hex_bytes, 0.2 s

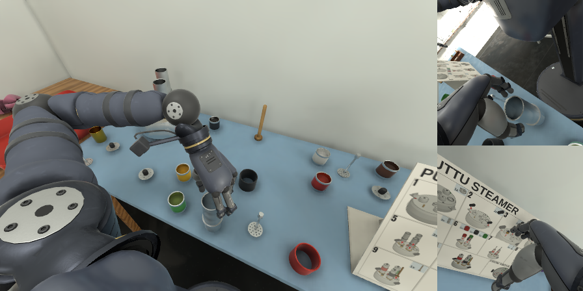R 558 295 17, 0 100 0, 57 0 82, 96, tips 15 -12 123, 21 106 124, 4 106 125, -13 107 122, -28 104 102. L -16 389 207, 1 100 0, -64 0 76, 63, tips 15 -7 125, 24 -86 125, 6 -86 125, -10 -40 66, -22 -39 59. Base. Head 35 45. Camera 534, 0 71 71, 100 0 0

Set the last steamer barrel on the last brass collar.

8008008008008008000008008008008008008008008008008008008008008008007F98048968028097FF560800800800800800800800800800800800800800800800800800800800800
